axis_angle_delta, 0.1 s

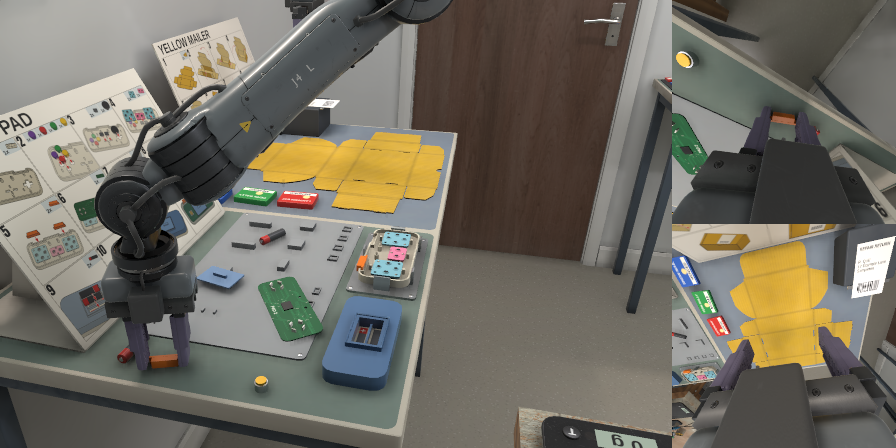R 370 -268 257, 0 0 -100, 0 -100 0, 94. L 341 480 17, 0 0 -100, 93 35 0, 37. Base. Camera 9 964 470, 21 -87 -45, -97 -24 0

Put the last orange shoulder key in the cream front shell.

right position: 0.0 0.0 0.0
left position: 0.0 0.0 1.1; gripper: 3.2
